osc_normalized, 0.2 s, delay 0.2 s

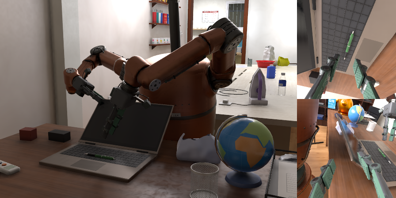R 334 -288 162, 26 89 -38, 89 -8 44, 60. L 655 -57 128, 0 -47 -88, 100 -1 0, 38. Camera 1645 552 476, -89 -40 -19, -41 91 0

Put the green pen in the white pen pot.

[0.000, 0.000, 0.000, 0.000, 0.000, 0.000, 0.13, 0.002, -0.003, -0.068, 0.000, 0.000, 0.000, 0.44]
